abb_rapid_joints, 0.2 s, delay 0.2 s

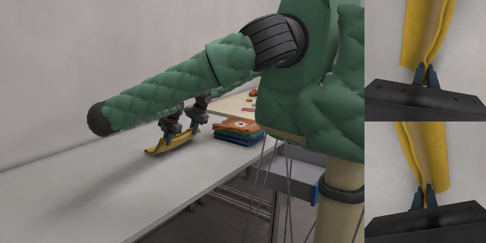R joints 70 51 -102 113 50 -62 -16, 695 -223 870, 29 4 -96, 96 0 29, 9. L joints 60 28 -90 106 45 -79 -8, 695 -23 870, 28 -4 -96, -96 -1 -28, 10. Torso joints 839. Base. Camera -353 1113 1473, 61 -73 -31, -77 -64 0
T_ROB_R: MoveAbsJ [70.4,51.5,-102.2,112.9,50.0,-62.4,-16.4], vmax, fine, tool0;
T_ROB_R: g_MoveTo 8.9;
T_ROB_L: MoveAbsJ [60.5,28.3,-89.7,105.7,44.8,-78.9,-8.4], vmax, fine, tool0;
T_ROB_L: g_MoveTo 9.8;
Set_torso [839.4];
Set_base [0.0,0.0,0.0];

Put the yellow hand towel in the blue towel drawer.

T_ROB_R: MoveAbsJ [75.0,53.6,-101.3,117.4,56.1,-66.6,-17.6], vmax, fine, tool0;
T_ROB_R: g_MoveTo 6.6;
T_ROB_L: MoveAbsJ [63.4,29.1,-87.3,110.1,50.3,-83.9,-7.8], vmax, fine, tool0;
T_ROB_L: g_MoveTo 7.3;
